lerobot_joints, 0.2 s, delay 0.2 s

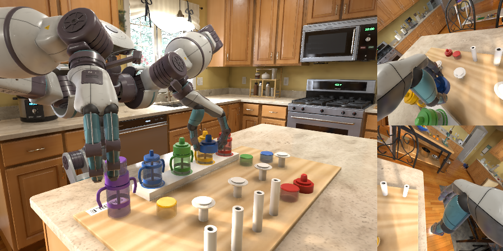R joints 148 60 -111 95 71 -77 66, 819 -447 220, 0 0 -100, 86 -51 0, 80, tips 21 8 154, 34 109 155, 9 108 155. L joints 147 7 -115 88 90 -96 131, 764 -72 156, 1 0 -100, -54 -84 0, 49, tips 21 -22 153, 34 -92 154, 9 -92 154. Torso joints 406. Base. Camera 1218 -667 373, -65 73 -21, 74 67 0
{"right_j1.pos": 148.2, "right_j2.pos": 60.4, "right_j3.pos": -110.5, "right_j4.pos": 94.5, "right_j5.pos": 70.9, "right_j6.pos": -77.2, "right_j7.pos": 65.8, "right_grip.pos": 67, "right_thumb_x.pos": 21.3, "right_thumb_y.pos": 8.0, "right_thumb_z.pos": 153.6, "right_index_x.pos": 33.6, "right_index_y.pos": 108.6, "right_index_z.pos": 154.7, "right_middle_x.pos": 8.9, "right_middle_y.pos": 108.3, "right_middle_z.pos": 154.8, "left_j1.pos": 147.1, "left_j2.pos": 6.6, "left_j3.pos": -114.9, "left_j4.pos": 88.2, "left_j5.pos": 90.4, "left_j6.pos": -95.5, "left_j7.pos": 131.4, "left_grip.pos": 42, "left_thumb_x.pos": 21.3, "left_thumb_y.pos": -22.2, "left_thumb_z.pos": 153.0, "left_index_x.pos": 34.0, "left_index_y.pos": -91.9, "left_index_z.pos": 154.2, "left_middle_x.pos": 9.3, "left_middle_y.pos": -92.3, "left_middle_z.pos": 153.6, "t1.pos": 405.5, "forward.pos": 0.0, "left.pos": 0.0, "turn_left.pos": 0.0}

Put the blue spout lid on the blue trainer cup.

{"right_j1.pos": 147.6, "right_j2.pos": 61.5, "right_j3.pos": -110.9, "right_j4.pos": 87.9, "right_j5.pos": 72.2, "right_j6.pos": -72.7, "right_j7.pos": 57.3, "right_grip.pos": 67, "right_thumb_x.pos": 21.4, "right_thumb_y.pos": 7.7, "right_thumb_z.pos": 153.6, "right_index_x.pos": 33.6, "right_index_y.pos": 108.6, "right_index_z.pos": 154.7, "right_middle_x.pos": 8.9, "right_middle_y.pos": 108.5, "right_middle_z.pos": 154.9, "left_j1.pos": 145.7, "left_j2.pos": -1.2, "left_j3.pos": -111.1, "left_j4.pos": 80.9, "left_j5.pos": 100.8, "left_j6.pos": -106.6, "left_j7.pos": 147.7, "left_grip.pos": 29, "left_thumb_x.pos": 24.6, "left_thumb_y.pos": -58.0, "left_thumb_z.pos": 143.6, "left_index_x.pos": 31.8, "left_index_y.pos": -73.2, "left_index_z.pos": 150.2, "left_middle_x.pos": 8.7, "left_middle_y.pos": -75.3, "left_middle_z.pos": 148.7, "t1.pos": 405.2, "forward.pos": 0.0, "left.pos": -0.2, "turn_left.pos": 0.0}
